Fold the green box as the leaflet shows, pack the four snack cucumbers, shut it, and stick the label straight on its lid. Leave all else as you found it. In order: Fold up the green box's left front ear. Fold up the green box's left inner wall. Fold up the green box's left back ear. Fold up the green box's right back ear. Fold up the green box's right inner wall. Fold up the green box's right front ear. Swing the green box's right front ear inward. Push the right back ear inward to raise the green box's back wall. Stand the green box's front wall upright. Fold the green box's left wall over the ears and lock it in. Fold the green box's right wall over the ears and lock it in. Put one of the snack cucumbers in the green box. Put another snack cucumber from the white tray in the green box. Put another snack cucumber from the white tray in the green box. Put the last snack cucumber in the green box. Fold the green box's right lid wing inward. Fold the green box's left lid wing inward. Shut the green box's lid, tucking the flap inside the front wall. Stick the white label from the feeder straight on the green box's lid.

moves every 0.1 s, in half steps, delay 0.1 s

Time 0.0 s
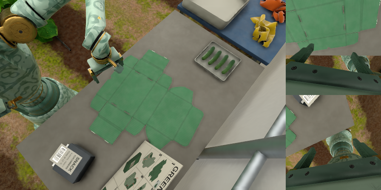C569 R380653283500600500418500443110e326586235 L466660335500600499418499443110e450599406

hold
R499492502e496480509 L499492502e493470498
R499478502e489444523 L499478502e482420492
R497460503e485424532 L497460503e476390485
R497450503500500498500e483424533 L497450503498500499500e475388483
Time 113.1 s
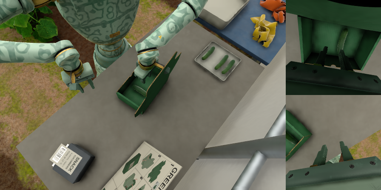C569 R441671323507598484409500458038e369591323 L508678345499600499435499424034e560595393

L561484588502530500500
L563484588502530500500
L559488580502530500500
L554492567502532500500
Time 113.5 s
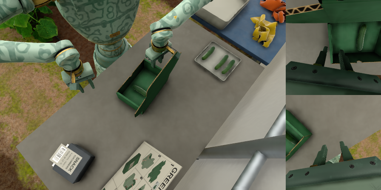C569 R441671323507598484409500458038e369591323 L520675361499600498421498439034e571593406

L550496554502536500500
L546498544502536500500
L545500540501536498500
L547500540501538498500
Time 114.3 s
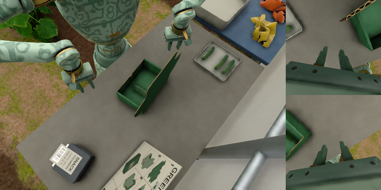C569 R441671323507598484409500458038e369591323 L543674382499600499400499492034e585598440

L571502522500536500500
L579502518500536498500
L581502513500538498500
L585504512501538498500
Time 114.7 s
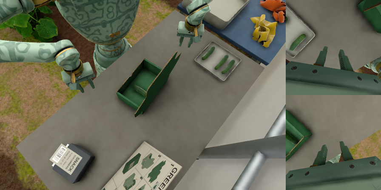C569 R441671323507598484409500458038e369591323 L559674387499600499402499520034e586601454

L587504510501536498500
L589504509500536500500
L587512511500536500500
L583530510500536498500
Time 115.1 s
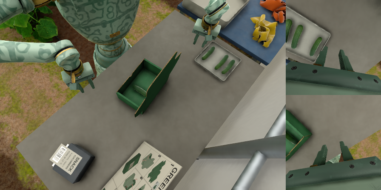C569 R441671323507598484409500458038e369591323 L576675389499600499410499543034e586603459

L578550508500534498500
L574562508500532498500
L557554506500524498500
L526526504500512498500
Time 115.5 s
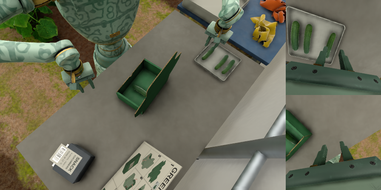C569 R441671323507598484409500458038e369591323 L596687391499600500425499566034e586608459

hold
hold
hold
L500500500
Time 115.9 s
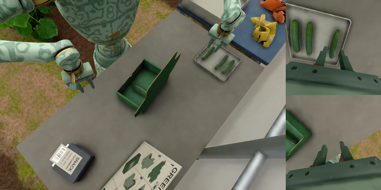C569 R441671323507598484409500458038e369591323 L597689392499600499427500568034e586608459

hold
L500500498
hold
hold
hold
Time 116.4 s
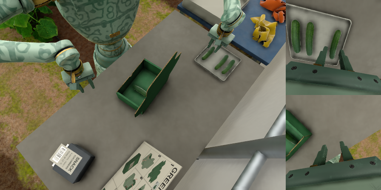C569 R441671323507598484409500458038e369591323 L597689391499600499427500568034e586608458

L502526501
L507552502e500512484
L505560503e501514477
L502552501
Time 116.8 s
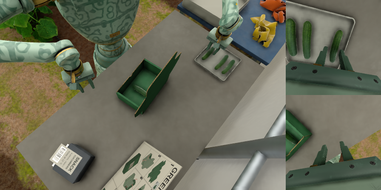C569 R441671323507598484409500458038e369591323 L598698391499600500427500568034e586610455

L498530500
hold
hold
L500498502
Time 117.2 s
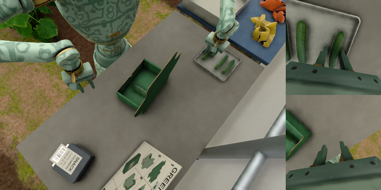C569 R441671323507598484409500458038e369591323 L598702391499600499427500568034e586612454

hold
hold
L500500500500498500496
hold
L500498500500500500496
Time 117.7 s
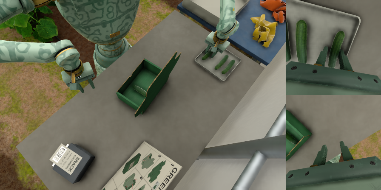C569 R441671323507598484409500458038e369591323 L598702391499600499426500568030e586612454

hold
L498498500500500500496
hold
L500500500500500500496
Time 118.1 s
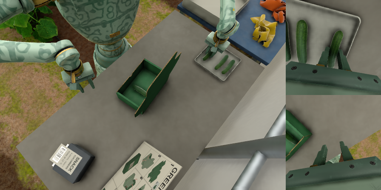C569 R441671323507598484409500458038e369591323 L598702391499600499427500568025e586612454

hold
L500500502500500500496
L500500502500500500505
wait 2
L498482500
L494450499500498500500
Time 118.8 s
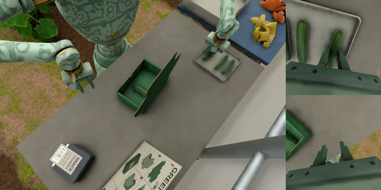C569 R441671323507598484409500458038e369591323 L598702392499600500427500568024e586612454

L481424498500492500500
L464412496500486500500
L447424494500480500500
L430450492500472502500
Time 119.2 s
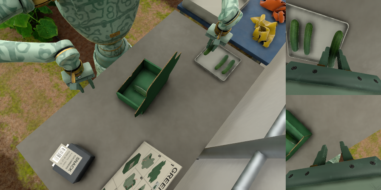C569 R441671323507598484409500458038e369591323 L593685391500600499422501562024e586607459

L419468489500466502500
L413478489500464502500
L409484490500464500500e502484475
L409484490500464500500
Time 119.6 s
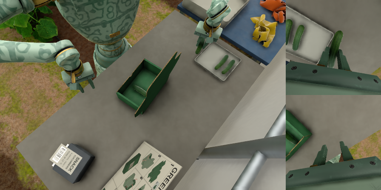C569 R441671323507598484409500458038e369591323 L573679388500600499407500537024e586604457

L411484489500466502500
L413486489500464502500
L416488486500464502500
L421488482499464502500
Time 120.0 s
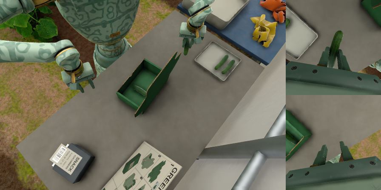C569 R441671323507598484409500458038e369591323 L556676386500600499401500514024e586601450

L426490477499464502500
L429494472500464500500
L436498464500464500500
L442500459499464502500
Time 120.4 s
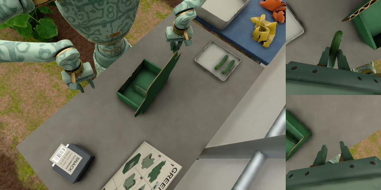C569 R441671323507598484409500458038e369591323 L538674379500600500401500483024e583597431

L446500456499464502500
L448502455500464500500
L449502453500464500500
L449504451498464500500
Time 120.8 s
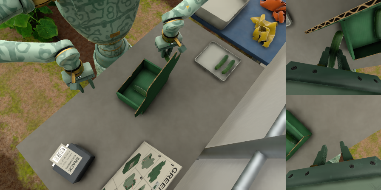C569 R441671323507598484409500458038e370591323 L527675368500600500410500457024e577595415

L449506445498464500500
L446512433498464500500
L444516425498464500500
L442516424498464500500
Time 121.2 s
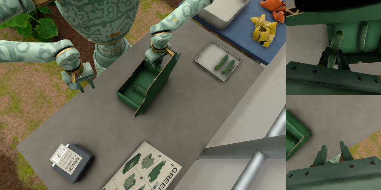C569 R441671323507598484409500458038e370591323 L515678354500600500425500434024e565596399

L450530432498466500500
L462556447498470500500
L479576466498478500500
L494582485
